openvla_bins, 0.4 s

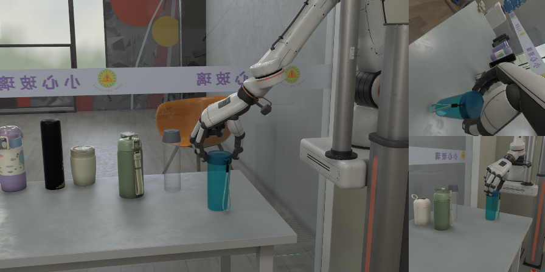R 42 53 1429, 0 84 54, -100 0 0, 72, tips 22 16 177, 33 108 178, 9 111 178, -14 57 94, -30 55 85. Camera 541, 0 -98 -22

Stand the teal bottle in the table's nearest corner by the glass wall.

128 124 127 128 128 128 100 129 152 125 127 121 127 127 117 126 128 127 124 128 129 124
